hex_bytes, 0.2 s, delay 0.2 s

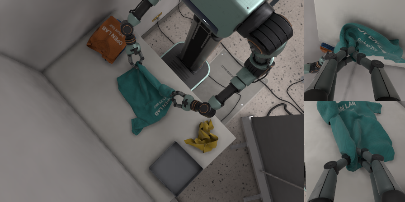R -79 1256 344, 22 67 -71, -91 -11 -39, 0, tips 0 -7 147, 12 6 147, -12 6 148. L 125 1231 151, -67 64 36, -24 27 -93, 0, tips 0 3 145, 12 -6 148, -12 -7 145. Base. Camera 1322, 0 99 10, 100 0 0

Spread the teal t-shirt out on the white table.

7AA7057CB8217FE7F1FFF80080080080080080080080080081B7DB7FE80E8097CDFFF800800800800800800800800800800800800
